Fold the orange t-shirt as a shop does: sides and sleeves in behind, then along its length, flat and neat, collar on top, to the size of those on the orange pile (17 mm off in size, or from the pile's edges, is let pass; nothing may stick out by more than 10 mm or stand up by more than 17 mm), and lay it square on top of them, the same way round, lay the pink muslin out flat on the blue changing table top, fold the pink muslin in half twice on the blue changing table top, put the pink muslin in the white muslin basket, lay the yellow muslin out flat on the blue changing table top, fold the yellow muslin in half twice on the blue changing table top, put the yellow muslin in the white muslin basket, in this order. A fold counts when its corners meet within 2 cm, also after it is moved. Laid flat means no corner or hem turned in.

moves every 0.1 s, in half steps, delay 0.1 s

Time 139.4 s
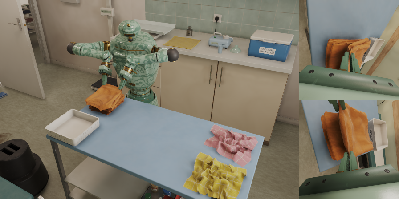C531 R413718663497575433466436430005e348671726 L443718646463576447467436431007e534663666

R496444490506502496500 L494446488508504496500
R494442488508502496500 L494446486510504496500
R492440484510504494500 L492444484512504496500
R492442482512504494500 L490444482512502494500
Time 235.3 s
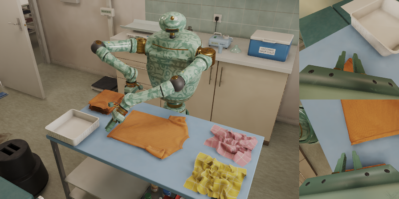C531 R465732627500600500454500411020e410646663 L434732551440570463470523593023e536673584

hold
hold
hold
hold
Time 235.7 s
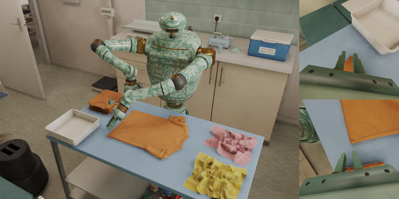C531 R465730627500600500454500411020e410645664 L435730551441572463470523593023e536671583

R502498498 L518496502500502496500
R502498496 L536492504500504492500
R504498496 L550488502502506488500
R504500496500500502503 L552486504502508486500
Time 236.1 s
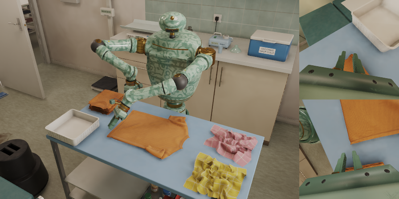C531 R465730626500600500454500411020e410645663 L439729552443573464472524593023e539669580

R502500496 L556486506502508486500
R504500496 L560486506502508486500e542460470
R504498496 L566486508502510484500
R504498496 L572486510502510482503
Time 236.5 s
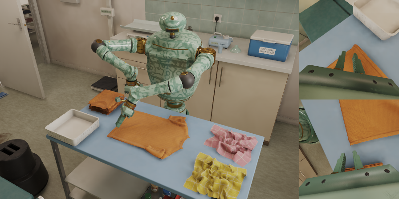C531 R466730625500600500454500411023e411645662 L450726553448579467480526594023e548662573

R504498496 L576488512502510480500
R504500496 L576488514502512480500
R502500496 L578490518502512480500
R502500496 L584492520502512478500
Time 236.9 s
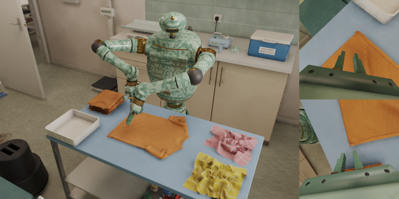C531 R467730624500600500454500411023e412645660 L465724555456585472490527596026e558654568

R504500496 L586494522502512478500
R504500496498500500500 L586494524502512478500
R502500496498500502500 L586498528504512478500
R502502496498500502503 L586500532504514480503
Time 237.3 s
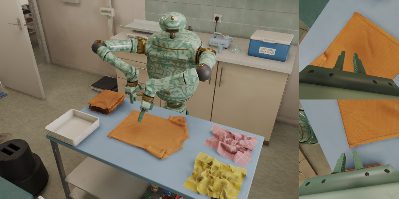C531 R467730623500600500454500411023e412646660 L483722559467591476503526596026e569647565

R502504494 L590502534506514484500
R504504496 L590502534506514484500
R504504496498500500500 L594506534506514484500
R502504496 L592506536506514484500
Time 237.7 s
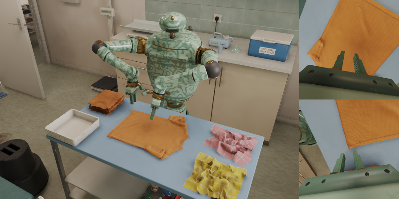C531 R468731622499600499454498411026e413646658 L501723566476595482515522596029e580643564

R502506496 L590508538506512484500
R502506496498500502500 L586508540504512486500e546482506
R502508498 L582508542504514486500
R502508498 L578508544506514486503
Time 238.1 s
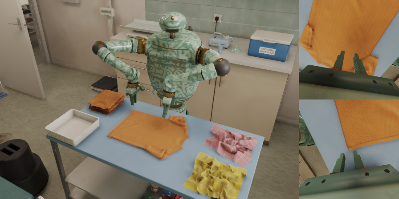C531 R468732621498600498454497411026e413647657 L520724574484598487526517595029e592640565

R502508498 L570512546506512484500
R500506496498500500500 L562512546504512486500
R500506498 L556512544504510488500
R500506500 L550514544504508492500
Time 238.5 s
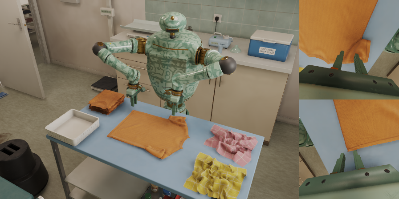C531 R469734620498600497454496411026e413648656 L535726583493599491537511592032e599638566

R500508500 L546520544504508494500
R500508498498500502500 L542526542504508496500
R500506498 L534526534e514534498
R502504500 L522520522502502498500e514530496
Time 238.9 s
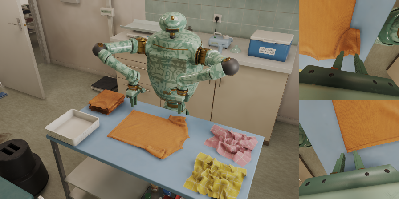C531 R468736620497600496454495411026e414649655 L545731593497600494543507590032e603643566

R502502500 Le504514498
hold
hold
hold
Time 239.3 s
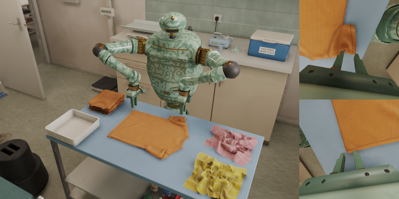C531 R469737619497600496454495411026e414650655 L547733595497600495543506590032e604644565

R498508502 L504514502504504498500
R496516502 L508528504506506496500e506530496
R498518502 L510532508506504496500e510542496
R500518502 L512528512e508536498
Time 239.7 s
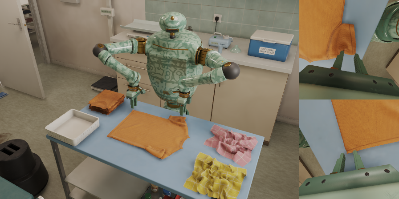C531 R468738620497600496454495411026e414651655 L548736595499600497546503589032e604647565

R500518502 L510524512498500502500
R498518502 L508520510496500502500
R500516502 L506518506496500502500
R500514502 L502516504496500502500
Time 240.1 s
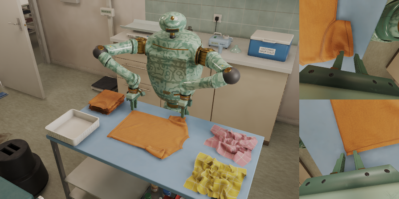C531 R468742620497600496454495411026e414653655 L550741597499600497546503589032e605653565

hold
L500502502
R502498500
hold
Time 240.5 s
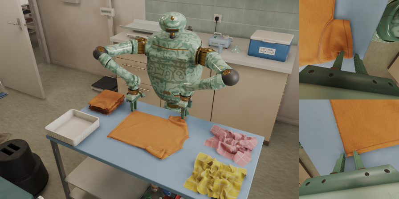C531 R468744620497600496454495411026e414654654 L550744598498600495546505589032e604655564

hold
R500502500 L500500500
R500504500 L500502500
R500504500 L502504500
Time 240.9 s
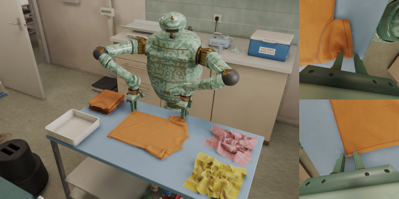C531 R468745620497600496454495411026e414655654 L550744598498600495546505589032e604655564

R500504500 L502504500
R500504502 L500504500
R500504502 L500504502
R500504500 L500504502
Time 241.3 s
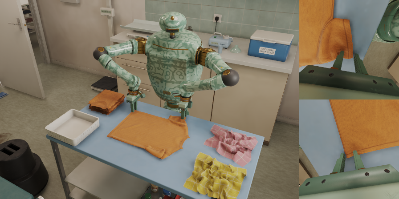C531 R468745620497600496454495411026e414655654 L550745598498600495546505589032e604656564

R500504500 L500504500
R500506500 L500504500
L500504500
L500504500
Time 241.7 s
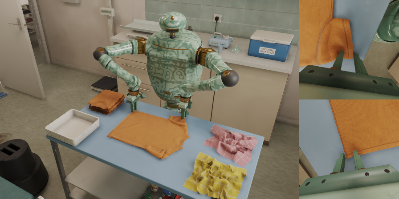C531 R468746620497600495454494411026e414656654 L550746598498600495546505589032e604657564

L500504500
L500506500
L500504500
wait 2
R500504500500500498500
hold
R500502500502500498496 L500504498502500500495
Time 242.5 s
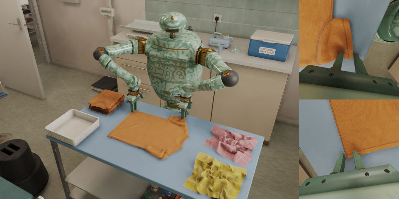C531 R468746620498600495454494411026e414656654 L550746598498600495546505589032e604657564

R498504498 L498504496
R498504498500500500496 L498504496500500500493
R498504496498500500500 L498504496498500500500
R498504498498500500496 L498504496498500500494
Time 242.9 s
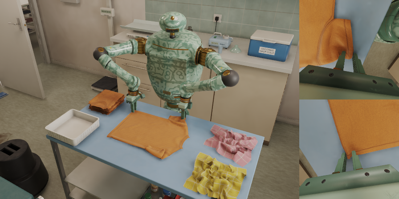C531 R468746619498600495454494411018e414656654 L550746597497600495546505589023e604656564

R498502496498500502500 L498504494
R498504498498500502496 L498502496498500502496
R496504496496500502500 L498504494
R496504496496500502497 L498504496496500502496
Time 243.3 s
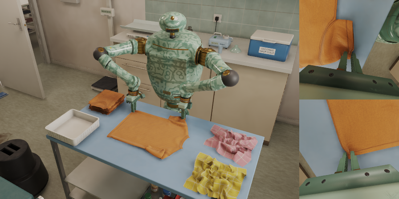C531 R467746619497600492454492411010e414656654 L549746596496600494546507588013e604656564

R496504496 L498504494494500502500
R496504496498500500497 L498504494496500502497
R496504494 L496502494
L498504494
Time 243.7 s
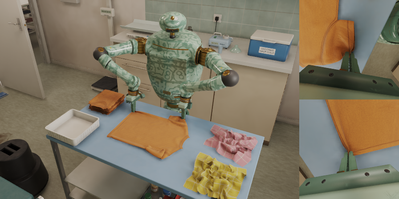C531 R467746618496600491454490412003e414656654 L549746595495599491546510588004e604657564

L498504494
hold
hold
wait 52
R498496498502500500500 L500490496
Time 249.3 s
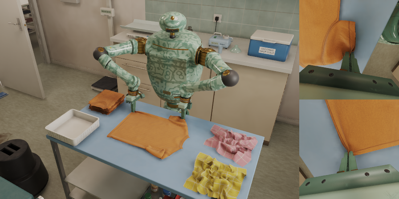C531 R467746618496600491454490412003e414656654 L549746595495599491546510588004e604656564

R498488496 L498474496502500498500
R498484496504500498500 L498464494504500498500
R498482498506500498500 L496460492506500498500
R498482496506500498500 L492458488506500498500
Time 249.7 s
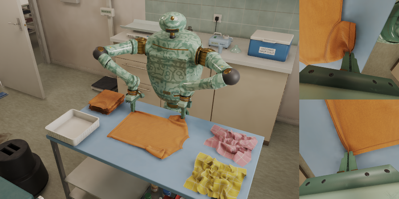C531 R466744617497600493454493411003e414654655 L548740594496600493546508588004e606652565

R498482492506500496500 L490458482506500496500
R496482490506500496500 L486456474506500496500
R494482488506500496500 L484456468506500496500
R492482484506500498500 L480458462506500496500
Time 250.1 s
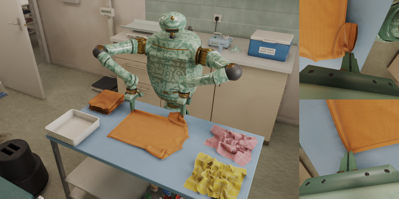C531 R466740615499600497454497411003e414652655 L546732590498600497546504589004e608647566

R490482480508500498500 L476460454508500496500
R490484480508500496500 L474466448508500496500
R490486478506500496500 L472470442508500496500
R488488476506500496500 L468476436506500496500
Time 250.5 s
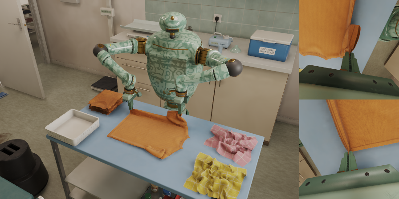C531 R464736611502600503454504411003e415650654 L541723579502600503546497589004e606641566

R486492474508500496500 L466484434506500498500
R486496474508500496500 L468494434508500496500
R488498472508500496500 L468500434508500496500
R488500474508500496500 L468508436506500496500
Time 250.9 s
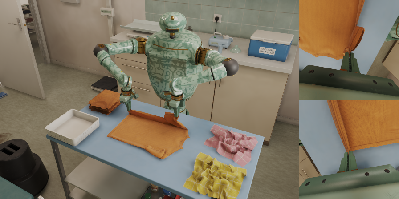C531 R461735605505600509455510411003e417650651 L534721564505599509546490588004e598641565

R488502476506500496500 L470514440506500498500
R488506478506500498500 L472522444506500498500
R490508482506500498500 L474528448506500496500
R492512484506500496500 L480534456506500496500
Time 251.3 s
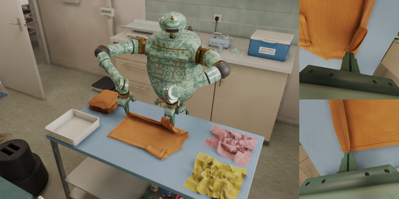C531 R458735600507599513455515412003e418651649 L528724553507599514546485588004e590644564

R492514486506500496500 L482536464504500498500
R494514490506500498500 L486538472504500498500
R496512492506500498500 L490538478504500498500
R498514494506500498500 L494538484504500498500
